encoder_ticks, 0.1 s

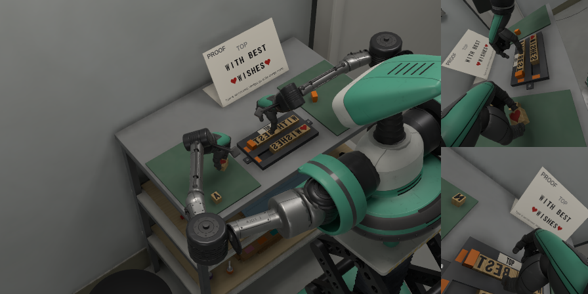R joints 98 23 -93 110 51 -90 95, 488 23 915, 0 1 -100, 99 -12 0, 29, tips 15 16 124, 16 77 126, 6 43 73, -10 41 65, -22 40 57. L joints 108 80 -102 117 109 -54 -32, 448 233 924, -1 1 -100, -46 89 1, 13, tips 15 -27 124, 15 -64 125, 6 -45 63, -10 -43 56, -22 -42 51. Torso joints 218. Base. Camera -522 901 2315, 55 -38 -75, -61 -79 -5
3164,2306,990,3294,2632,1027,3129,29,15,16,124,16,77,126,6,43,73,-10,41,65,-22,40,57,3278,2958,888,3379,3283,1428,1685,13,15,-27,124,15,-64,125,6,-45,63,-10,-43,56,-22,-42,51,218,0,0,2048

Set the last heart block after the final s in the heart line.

3166,2415,991,3349,2635,1015,3138,29,15,16,124,15,77,126,6,43,74,-10,40,65,-22,40,59,3295,2939,865,3500,3032,1489,2106,0,16,-42,121,17,-50,121,6,-45,63,-11,-42,56,-22,-42,51,219,0,0,2048
